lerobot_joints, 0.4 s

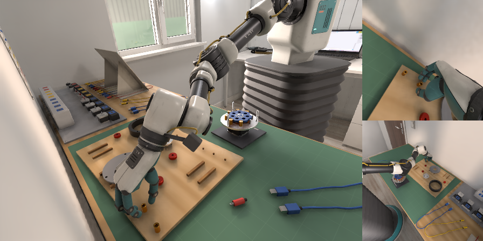R joints 13 62 55 33 -57 48, 349 -794 30, 0 0 -100, 35 -94 0, 24, tips 15 28 125, 24 66 126, 6 66 126, -10 40 66, -22 39 59. Torso joints 353. Base. Camera 647 -776 387, -84 25 -48, 34 94 -9
{"j1.pos": 13.2, "j2.pos": 62.0, "j3.pos": 55.2, "j4.pos": 33.3, "j5.pos": -56.9, "j6.pos": 48.5, "grip.pos": 25, "thumb_x.pos": 15.0, "thumb_y.pos": 27.7, "thumb_z.pos": 124.6, "index_x.pos": 23.8, "index_y.pos": 66.0, "index_z.pos": 125.7, "middle_x.pos": 6.3, "middle_y.pos": 66.3, "middle_z.pos": 125.6, "ring_x.pos": -9.9, "ring_y.pos": 39.9, "ring_z.pos": 65.8, "little_x.pos": -21.5, "little_y.pos": 39.4, "little_z.pos": 59.4, "t1.pos": 352.7, "forward.pos": 0.0, "left.pos": 0.0, "turn_left.pos": 0.0}

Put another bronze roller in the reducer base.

{"j1.pos": 13.4, "j2.pos": 62.0, "j3.pos": 54.9, "j4.pos": 33.3, "j5.pos": -56.8, "j6.pos": 48.2, "grip.pos": 25, "thumb_x.pos": 15.1, "thumb_y.pos": 27.4, "thumb_z.pos": 124.6, "index_x.pos": 23.8, "index_y.pos": 66.8, "index_z.pos": 125.6, "middle_x.pos": 6.3, "middle_y.pos": 66.5, "middle_z.pos": 125.6, "ring_x.pos": -10.0, "ring_y.pos": 40.4, "ring_z.pos": 65.6, "little_x.pos": -20.9, "little_y.pos": 39.6, "little_z.pos": 59.0, "t1.pos": 352.7, "forward.pos": 0.2, "left.pos": 0.0, "turn_left.pos": 0.0}
